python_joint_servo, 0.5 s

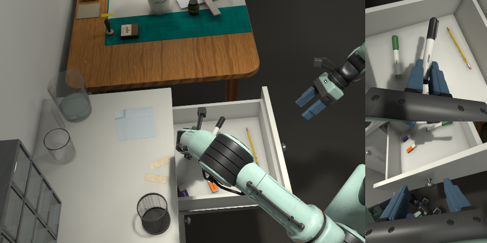R joints 3 13 -39 131 61 54 49, 263 -240 193, 35 66 -67, 67 -67 -31, 66. L joints -5 44 0 94 34 28 76, 450 9 126, 16 -58 -80, -96 -27 0, 16. Torso joints 284. Camera -64 596 1272, 44 -41 -80, -75 -66 -7
right.servo_j([0.045, 0.235, -0.685, 2.281, 1.064, 0.941, 0.850])
right.gripper.move(0.066)
left.servo_j([-0.090, 0.770, -0.006, 1.642, 0.594, 0.488, 1.332])
left.gripper.move(0.016)
torso.move(0.284)

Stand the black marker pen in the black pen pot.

right.servo_j([0.045, 0.235, -0.685, 2.282, 1.064, 0.940, 0.850])
left.servo_j([-0.105, 0.727, -0.014, 1.669, 0.580, 0.484, 1.328])
left.gripper.move(0.000)
